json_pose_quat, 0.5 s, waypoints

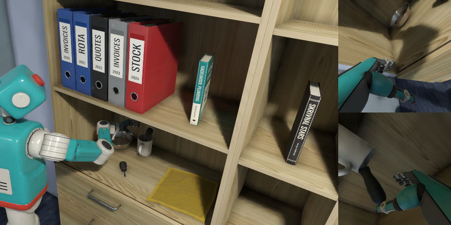R 475 -315 169, 1 -97 -24, 97 -4 24, 58, tips 10 -3 82, 14 64 83, 2 65 83, -9 65 80, -18 65 69. L 253 -27 96, 0 0 -100, -100 0 0, 63, tips 10 8 81, 14 -69 82, 3 -70 83, -8 -70 80, -19 -69 68. Camera -661 -599 849, 89 10 -44, 16 -98 11
{"right": {"position": [0.475, -0.315, 0.169], "rotation": [0.490, 0.617, 0.488, -0.376], "gripper": 0.058, "thumb": [0.010, -0.003, 0.082], "index": [0.014, 0.064, 0.083], "middle": [0.002, 0.065, 0.083], "ring": [-0.009, 0.065, 0.080], "little": [-0.018, 0.065, 0.069]}, "left": {"position": [0.253, -0.027, 0.096], "rotation": [0.000, 0.707, -0.707, -0.002], "gripper": 0.063, "thumb": [0.010, 0.008, 0.081], "index": [0.014, -0.069, 0.082], "middle": [0.003, -0.070, 0.083], "ring": [-0.008, -0.070, 0.080], "little": [-0.019, -0.069, 0.068]}}

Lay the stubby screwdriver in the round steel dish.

{"right": {"position": [0.443, -0.301, 0.160], "rotation": [0.370, 0.731, 0.467, -0.333], "gripper": 0.052, "thumb": [0.010, -0.002, 0.082], "middle": [0.003, 0.064, 0.083], "little": [-0.018, 0.063, 0.071]}, "left": {"position": [0.253, -0.028, 0.096], "rotation": [0.000, 0.707, -0.707, -0.001]}}
